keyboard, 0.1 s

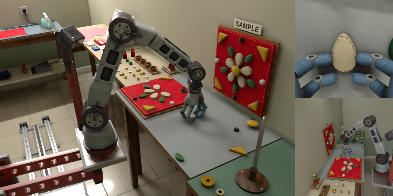R 190 754 1100, -1 100 0, 81 1 59, 35, tips 19 -25 130, 18 26 130, -18 21 129, -18 -20 129. Base. Camera 756, -3 50 87, 100 5 0

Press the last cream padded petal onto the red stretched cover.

> r10 w1 q1 x15 thumb 0 1 0 index 0 -1 0 middle 0 -1 0
